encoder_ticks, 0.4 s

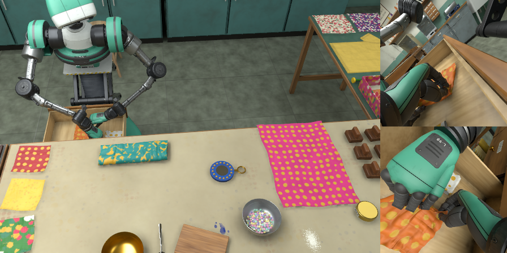R joints 68 15 -82 78 69 -70 -30, 462 30 724, 0 -37 -93, 0 93 -37, 0, tips 16 41 123, 21 55 126, 3 53 125, -13 55 122, -28 55 110. L joints 23 45 -47 108 93 -48 -71, 354 26 726, 4 -36 -93, 3 93 -36, 0, tips 11 -40 123, 21 -51 125, 4 -54 125, -13 -55 122, -29 -56 110. Torso joints 225. Base. Camera 1759 421 2270, -66 8 -75, 10 99 1
2820,2223,1113,2933,2836,1256,1707,0,16,41,123,21,55,126,3,53,125,-13,55,122,-28,55,110,2305,2559,1508,3274,3101,1505,1245,0,11,-40,123,21,-51,125,4,-54,125,-13,-55,122,-29,-56,110,225,0,0,2048

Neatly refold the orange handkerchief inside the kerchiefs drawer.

2793,2252,1138,2955,2853,1306,1682,21,15,29,124,21,65,125,4,64,125,-13,65,121,-28,67,109,2338,2566,1479,3294,3011,1489,1345,21,16,-28,124,21,-65,125,4,-65,125,-13,-65,122,-27,-66,109,225,0,0,2048
